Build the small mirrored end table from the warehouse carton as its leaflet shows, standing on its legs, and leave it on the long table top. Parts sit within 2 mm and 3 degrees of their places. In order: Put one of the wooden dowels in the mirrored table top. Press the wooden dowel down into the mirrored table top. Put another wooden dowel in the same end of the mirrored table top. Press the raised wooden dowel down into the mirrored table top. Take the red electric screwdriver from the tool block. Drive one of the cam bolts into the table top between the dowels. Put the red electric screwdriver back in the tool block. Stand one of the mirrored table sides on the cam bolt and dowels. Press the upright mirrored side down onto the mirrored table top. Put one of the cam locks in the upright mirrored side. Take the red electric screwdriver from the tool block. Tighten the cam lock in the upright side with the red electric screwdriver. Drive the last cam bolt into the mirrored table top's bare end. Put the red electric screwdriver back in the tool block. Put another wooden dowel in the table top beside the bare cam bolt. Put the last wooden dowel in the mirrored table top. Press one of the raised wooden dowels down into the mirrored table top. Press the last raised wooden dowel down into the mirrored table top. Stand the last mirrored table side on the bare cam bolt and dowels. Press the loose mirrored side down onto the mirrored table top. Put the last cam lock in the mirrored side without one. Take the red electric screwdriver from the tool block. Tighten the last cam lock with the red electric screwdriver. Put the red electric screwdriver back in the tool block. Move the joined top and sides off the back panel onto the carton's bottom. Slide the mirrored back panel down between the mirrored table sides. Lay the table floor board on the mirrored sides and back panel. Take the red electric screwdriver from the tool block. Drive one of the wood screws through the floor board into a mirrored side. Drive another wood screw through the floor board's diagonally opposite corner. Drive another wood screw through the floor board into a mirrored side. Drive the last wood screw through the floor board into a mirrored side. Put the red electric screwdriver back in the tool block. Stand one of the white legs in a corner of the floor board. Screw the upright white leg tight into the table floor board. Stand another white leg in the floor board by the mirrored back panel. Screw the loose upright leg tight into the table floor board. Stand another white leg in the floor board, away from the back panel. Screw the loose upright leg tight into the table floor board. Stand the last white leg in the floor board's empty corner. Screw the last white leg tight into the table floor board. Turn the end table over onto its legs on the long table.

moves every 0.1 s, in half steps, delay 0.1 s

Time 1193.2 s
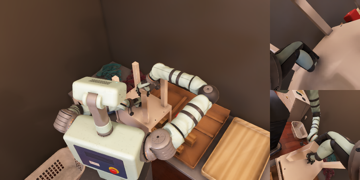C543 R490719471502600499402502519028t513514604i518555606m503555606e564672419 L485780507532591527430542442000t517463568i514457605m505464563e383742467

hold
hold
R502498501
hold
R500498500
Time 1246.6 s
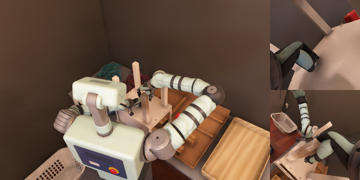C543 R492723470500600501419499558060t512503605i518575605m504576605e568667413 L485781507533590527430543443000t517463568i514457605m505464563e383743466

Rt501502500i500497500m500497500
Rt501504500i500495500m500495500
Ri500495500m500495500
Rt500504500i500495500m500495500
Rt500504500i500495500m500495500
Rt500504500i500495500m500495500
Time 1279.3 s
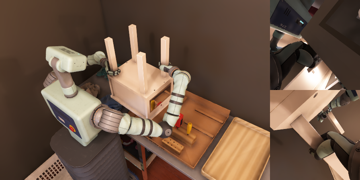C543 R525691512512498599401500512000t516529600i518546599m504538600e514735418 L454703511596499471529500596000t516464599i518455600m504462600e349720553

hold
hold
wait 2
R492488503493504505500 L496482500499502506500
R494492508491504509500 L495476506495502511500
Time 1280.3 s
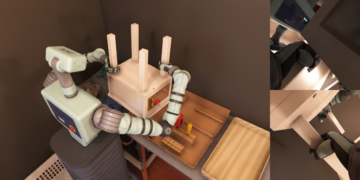C543 R526694516513506599401492513000t516529600i518546599m504538600e514734420 L454700515595506470529508595000t516464599i518455600m504462600e349716555

R494534526487502531500 L498454521488500532500
R493536523492500534500 L502452514492496534500
R489540522494498535500 L503452508497494537500
R486544520496496536500i499483492m500492496 L504454502498494539500
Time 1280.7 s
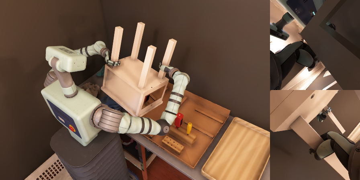C543 R526705524509515598405471514000t515529600i518545599m504538600e511738424 L454694521592525470525522594000t516464599i518456600m504462600e351706557

R482546518497496537500 L504456500498494539500
R478546518500496536500 L506456501501494538500
R471548517500498536500 L507458499501494538500
R467548517500498536500 L508460497502492537500
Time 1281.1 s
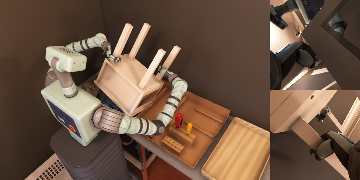C543 R523719529499515599417445508000t514529600i517545599m504538600e501746430 L457689523582551475513526596000t516465599i518456600m504462600e356689559

R462546514503496535500 L508464493504494538500
R458546513505498536500 L508466488505494538500
R456544512505498534500 L509468487508494538500
R453542510505498534500 L512470486509494536500
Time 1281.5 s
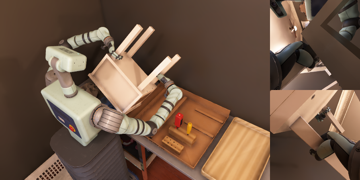C543 R516731534492509599434425501000t513529600i517544599m504538600e490753434 L460687523568571481503523597000t516465599i518456600m504462600e364677557

R454540513502496532500 L514474489505492534500
R454538515498492530500t508539476i500485494 L517478493501490534500
R456534516493488528500 L520480501496486531500
R459534515488486525500t507539476i500484493 L522480509490482529500
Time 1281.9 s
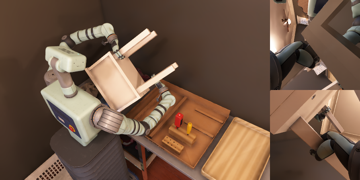C543 R508740537487503599450413496000t512528600i517544599m504538600e483756437 L462686522552584486495520598000t516465599i518456600m504462600e371671556

R458534513483482525500 L522484513485478526500
R455534509481480524500 L522486515483476525500
R451532505480482523500 L520488514484478528500
R449532499480482523500 L519490516484480528500
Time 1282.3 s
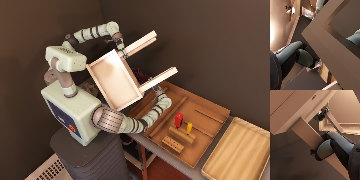C543 R501750540472507596468405498000t512528599i517544599m504538600e481755441 L467688526539591484477526594000t516465599i518456600m504462600e377670554

R447532494480484523500 L521494517482480527500
R445530490478484522500 L518496518482480527500
R445528489478484522500 L513498522483478525500
R447524489478482518500e495508493 L510500525482476522500
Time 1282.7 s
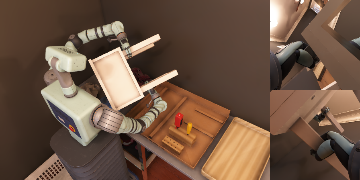C543 R491760540457512590486401507000t511528599i517544599m504538600e478756441 L471691530524594477460532586000t515465599i518456600m504462600e383670553

R449518490477478515500e502502496 L504500529479474521500
R450514489476476513500e503502499 L496500531479472519500
R450512489477476511500e497504501 L491502531481470515500
R451510487478474509500e496502504 L488502530479468514500
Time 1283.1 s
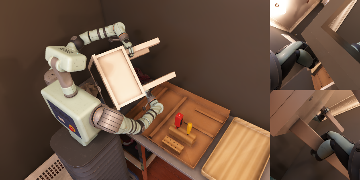C543 R481766538441516579498402519000t511529599i517544599m504538600e476757440 L472695536515593466442536573000t514465599i518457600m504462600e384673553

R450508484478474509500 L484504528481468515500
R448508483478474509500 L484504528483468516500
R446508482479474512500 L485506526482468518500
R444506481482474513500e486498515 L486506524483470521500
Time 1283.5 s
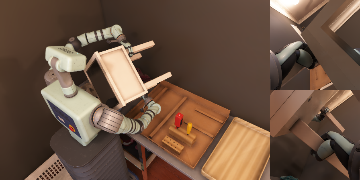C543 R471771535425519563503405532000t510529599i517544599m504538600e475757442 L469699542514589457426538555000t514465599i518457600m504462600e377677556

R444504479484474514500e484498514 L485506522485470522500
R442500478482474513500e490502506 L483506521486468520500
R447498472481476511500e492512489 L479508521484470519500
R453496463480476508500e488520474 L477510520482472518500
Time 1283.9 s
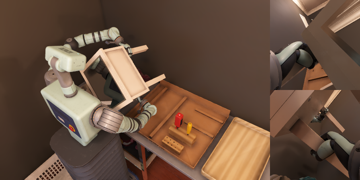C543 R460774531412513545509410544000t510529599i517544599m504538600e472757444 L466704546511585449412532535000t513465599i517457600m504462600e372678557

R463494453476478504500e489530454 L476514517478474513500
R474492445473482500500e497534438 L476518517474478507500
R485490439470484497500e509530428 L474522516471480504500
R492488436468484493500 L475526514470480501500
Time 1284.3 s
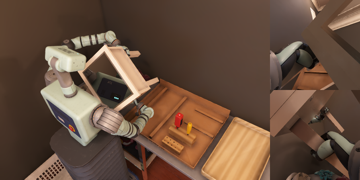C543 R452776522405511529509420559000t510529599i517544599m504538600e469762435 L461710550513577437405528516000t514465599i517457600m504463600e365682558

R497484434469484491500 L474528512470480498500
R501478436470482489500 L473528509470482498500
R504476437470482489500 L472528506470482498500
R506472438470482489500 L476530504470480498500
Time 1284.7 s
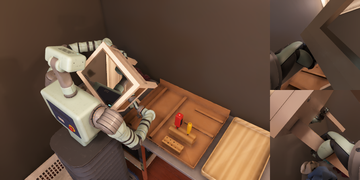C543 R452776509403518514499436577000t509529599i517544599m504538600e473766420 L456718552522560423405532498000t512465599i517457599m504462600e357692559

R505470440470482492500 L476530499469480500500
R502466443469482496500 L478528496470482503500t509465475i499518490m500510494
R494464444470482498500 L479528494470482507500
R487464445471482504500 L478528489469484514500i499516491m500513492
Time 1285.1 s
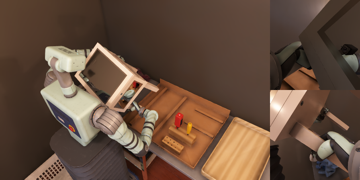C543 R454772497402521499489455589000t508529599i516544599m504538600e482764408 L451726552532540414407532480000t509465599i517459599m505460601e350703558

R483462445470484507500 L480528486471486519500
R480458446469488509500 L484528483470486521500t515466476i499515493m500516490
R480452446470490507500 L486526479469490522500t514467478i499516492m500514493
R482450446468492506500t511537478 L489526477471492523500
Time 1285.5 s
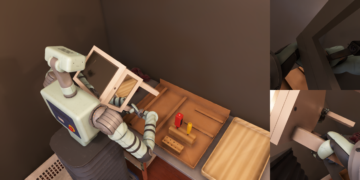C543 R452766486401511487485475596000t508530599i516544599m504538600e487761397 L447734550537520409408522467000t504465598i518460598m505457602e345710555

R484450452471494505500 L495522475473494522500
R486454460476494504500 L496516476477496520500
R487462471484494501500 L496508480485498517500
R489472481489494499500 L496500485492498516500
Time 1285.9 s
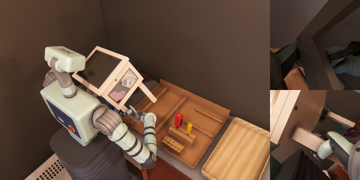C543 R449757475401501484484497599000t508530599i516544599m504538600e492755386 L445741546538500407407506463000t503465597i517459599m504457602e344716553

R493480488
hold
hold
L501488494504498511500
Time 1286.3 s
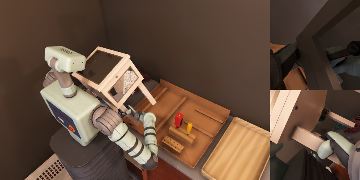C543 R448755474401499484484501599000t508530599i516544599m504538600e493754384 L445742545538498407407504462000t503465597i517459599m504457602e344717553

hold
hold
hold
hold
R494490499 L499488497505498513500
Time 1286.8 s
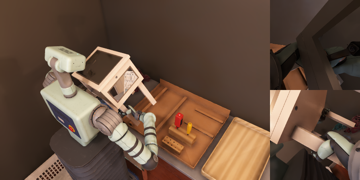C543 R448755474401499484484501599000t508530599i516544599m504538600e493754384 L445742545538497407408504462000t503465597i517459599m504457602e344717553

R493490505501494498500 L495488502
R490488511500492500500 L489488508504496515500
R488488516502492501500 L485488513503494517500
R484488523502492501500 L481488520503494517500
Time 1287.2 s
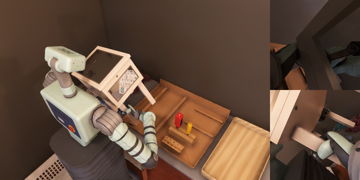C543 R448755476402496482482501598000t508530599i516544599m504538600e493755387 L443742547539498408408501461000t503465597i517459599m504457602e343716553

R482488527501490503500 L478488522503494517500
R482486527501490503500 L478486522502494519500
R483488525501490503500 L478486522502494519500
R483486525501492503500 L479486521503494517500
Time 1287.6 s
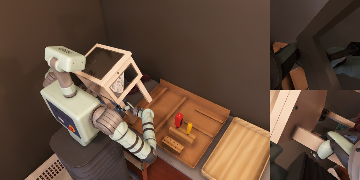C543 R445755483403491478478501598000t509530599i516544599m504538600e492757395 L439742554543499410410496457000t503464597i517459599m504457602e340713553

R483486525501492503500 L479486521503494517500
R483488525501490503500 L477484520503494517500
R484486523503490504500 L477484520503494517500
R485486522504492502500 L480484517504496515500
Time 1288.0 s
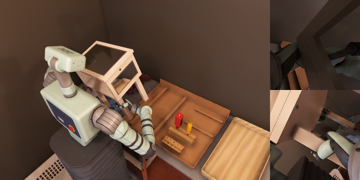C543 R442754490405484474474500596000t509530599i516544599m504538600e491759405 L433742561547501412412489453000t504465597i517459599m504457602e336708553

R485486517503494499500 L485484513502496514500
R488486510503494499500 L488484505
R494486504 L493486501505498509500
R496488498
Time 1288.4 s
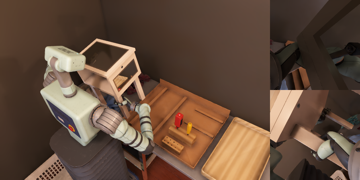C543 R440754494406481472472500596000t509530599i516544599m504538600e490760410 L430742564549502413414485452000t504465598i517459599m504457602e334706553

L500484491
L500484491504500506500
hold
hold
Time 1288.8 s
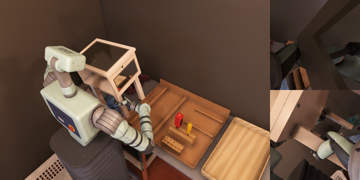C543 R440754494406481472472500596000t509530599i516544599m504538600e489760410 L430742564549503413414485451000t504465598i517459599m504457602e334706553

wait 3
R496488494
hold
R496486494e510502512 L500484491e501490503
Re514508512 Le498494504
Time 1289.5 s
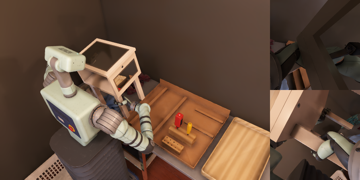C543 R440754494406481472472500596000t509530599i516544599m504538600e489760410 L430742564549503413414484451000t504465598i517459599m504457602e334706553

Re519516512 Le496498504
Re521520512 L502482492e494500504
Re521522512 Le494502504
Re522524515 Le492502503
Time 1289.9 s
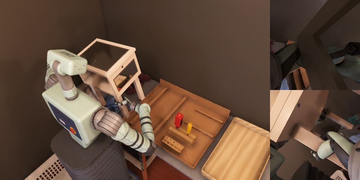C543 R440754494406481472472500596000t509530599i516544599m504538600e492766410 L430742565549503413414484451000t504465598i517459599m504457602e333709554

Re523526516 Le492504503
Re525526517 Le492506503
Re524524519 Le495506502
Re524522519 Le495504502
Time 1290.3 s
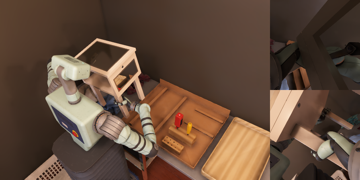C543 R440754494406481472472500596000t509530599i516544599m504538600e495771410 L430742565549503413414484451000t504465598i517459599m504457602e331711554

Re522520518 L500484491e496504503
R496488494e520514519 Le497502501
Re516508517 Le499500502
L500486491
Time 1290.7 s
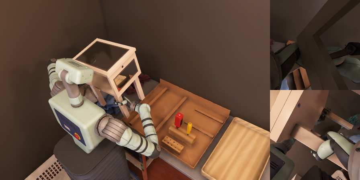C543 R440754494406481472472500596000t509530599i516544599m504538600e498777412 L430742565549502413414484451000t504465598i517459599m504457602e330714554

hold
hold
hold
hold
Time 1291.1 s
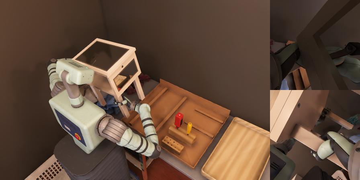C543 R440754494406481472472500596000t509530599i516544599m504538600e499777412 L430742565549502413414484451000t504465598i517459599m504457602e329715554

L500486491
hold
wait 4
R494490499 L493488496
R488490507503494495500 L485488504504498506500
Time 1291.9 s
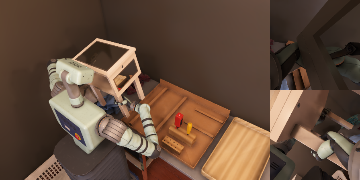C543 R440754494406481472472500596000t509530599i516544599m504538600e499778412 L430742565549502413414484451000t504465598i517459599m504457602e329715554

R479490519502492496500 L472488515504496506500
R473492531504492497500 L463488524504494506500
R466492541504490496500 L454490533503494508500
R463492547504490496500 L447492539503494508500
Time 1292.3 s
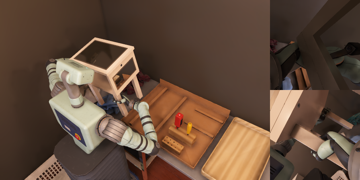C543 R436754501407480469468500595000t509530599i516544599m504538600e496778422 L424742570552503415416483448000t504465598i517459599m504457602e326713552

R461492548504490497500 L445492540504492506500
R462494546502490496500 L446490538502492505500
R465496543504490496500 L449492535501494507500
R467500539504492496500 L454496531503494508500
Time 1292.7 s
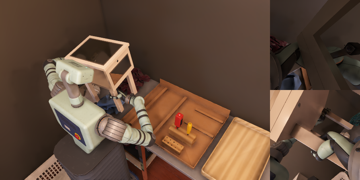C543 R429755511409478464463500593000t509530599i516544599m504538600e492777433 L413743580556503417419482444000t505465598i517459599m504457602e324713551

R469504536504492497500 L457502528504494506500
R471510532504492497500 L459506524504494506500
R475510528504494496500 L465508521502496505500
R479506521 L473504514502498505500
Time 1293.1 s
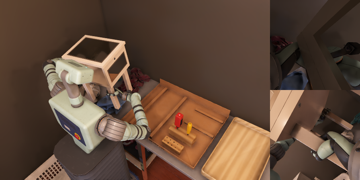C543 R423759521412477459458500591000t510530598i516544599m504538600e485776445 L403747589561504421422481440000t505465598i517459599m504457602e323714550

R486502511503496495500 L481500506504498506500
R490496502 L489492499
R496492496505496494500
L501484489
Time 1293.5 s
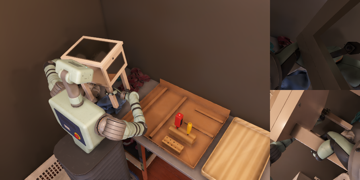C543 R419762526413476458456500590000t510531598i516544599m504538600e481774450 L398750594562504422424480438000t505465598i517459599m504457602e323716551

hold
hold
hold
R496492494e500502513 L500488491e504504502
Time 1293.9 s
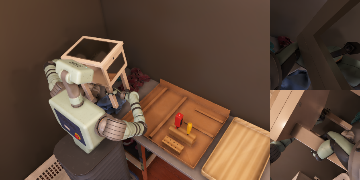C543 R419762526413477457456500590000t510531598i516544599m504538600e481774450 L398750593562504422424480438000t505465598i517459599m504457602e324716551

R499506493e494520513 L503500490e503518504
R499522493504498497500e492538512 L503518490502500505500e503534504
R499532493e492544512 L503530490e502544505
R499540493e494546513 L502538492e504548506
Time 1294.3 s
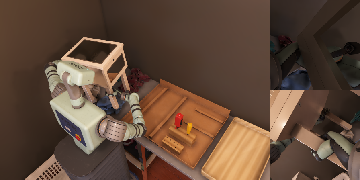C543 R419766526413476458456500590000t510531598i516544599m504538600e479780450 L398754593562504422424480438000t505465598i517459599m504457602e323721551

R499536493e500542513 L502532492e504544506
R497530492e504540515 L501524489e502538505
R498524490e506540514 L501520489e500534504
R496526489e506540514 L502520487e502536505
